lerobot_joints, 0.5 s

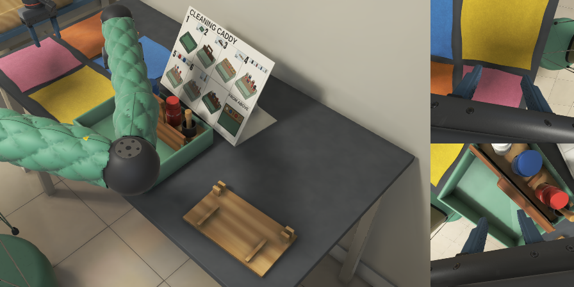R joints 81 68 -80 125 87 -92 3, 620 -333 1026, 0 0 -100, 80 -59 0, 49. L joints 80 43 -83 125 86 -86 -15, 606 68 1004, -1 -14 -99, -99 10 0, 66. Torso joints 700. Base. Camera -30 -1273 1929, 51 46 -72, 67 -74 0
{"right_j1.pos": 80.7, "right_j2.pos": 67.8, "right_j3.pos": -80.5, "right_j4.pos": 125.2, "right_j5.pos": 87.1, "right_j6.pos": -92.5, "right_j7.pos": 3.5, "right_grip.pos": 45, "left_j1.pos": 80.0, "left_j2.pos": 43.2, "left_j3.pos": -82.9, "left_j4.pos": 124.8, "left_j5.pos": 85.8, "left_j6.pos": -86.1, "left_j7.pos": -14.9, "left_grip.pos": 60, "t1.pos": 699.9, "forward.pos": 0.0, "left.pos": 0.0, "turn_left.pos": 0.0}

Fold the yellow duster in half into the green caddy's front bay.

{"right_j1.pos": 78.3, "right_j2.pos": 59.2, "right_j3.pos": -82.3, "right_j4.pos": 127.6, "right_j5.pos": 83.2, "right_j6.pos": -91.6, "right_j7.pos": -5.2, "right_grip.pos": 45, "left_j1.pos": 78.6, "left_j2.pos": 41.8, "left_j3.pos": -87.5, "left_j4.pos": 123.1, "left_j5.pos": 80.0, "left_j6.pos": -87.9, "left_j7.pos": -12.7, "left_grip.pos": 47, "t1.pos": 702.6, "forward.pos": 0.0, "left.pos": 0.0, "turn_left.pos": 0.0}
